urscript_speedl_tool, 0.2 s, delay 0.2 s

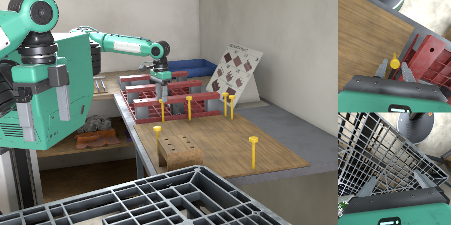R -242 239 733, 0 100 0, 29 0 96, 110. L -51 452 1680, 0 100 0, -47 0 88, 42. Base. Camera 576, -1 29 96, 100 4 0

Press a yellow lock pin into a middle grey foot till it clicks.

speedl(in_tool([0.000, 0.000, 0.000, 0.00, 0.00, 0.00]), a=5) # right
rq_move(0) # right
speedl(in_tool([0.000, 0.000, -0.004, 0.00, 0.00, 0.00]), a=5) # left
rq_move(251) # left
set_base([0.000, 0.000, 0.00])
